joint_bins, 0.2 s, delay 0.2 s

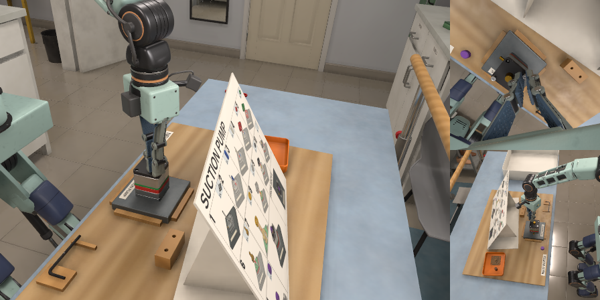R joints -16 23 -25 103 12 56 110, 500 -28 129, 0 1 -100, 83 -56 0, 8. Torso joints 280. Base. Camera 778 -587 569, -20 82 -54, 96 27 6

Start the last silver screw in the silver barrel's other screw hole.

124 129 123 128 131 129 154 0 128 128 128 128
